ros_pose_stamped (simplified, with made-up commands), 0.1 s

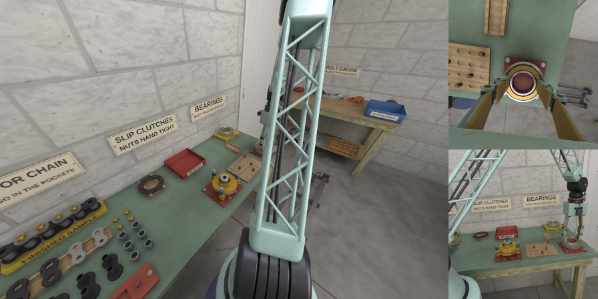R 367 -682 78, 0 0 -100, 0 -100 0, 81. Base. Camera 36 145 670, 51 -61 -61, -76 -65 0
pose: {position: {x: 0.3666, y: -0.6815, z: 0.0777}, orientation: {x: -1.000, y: -0.001, z: -0.002, w: 0.000}}
gripper: {position: 0.0809}
base: {forward: 0.0000, left: 0.0000, turn_left: 0.000}

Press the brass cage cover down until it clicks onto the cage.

pose: {position: {x: 0.3666, y: -0.6815, z: 0.0637}, orientation: {x: -1.000, y: -0.001, z: -0.002, w: 0.001}}
gripper: {position: 0.0806}
base: {forward: 0.0000, left: -0.0002, turn_left: 0.000}
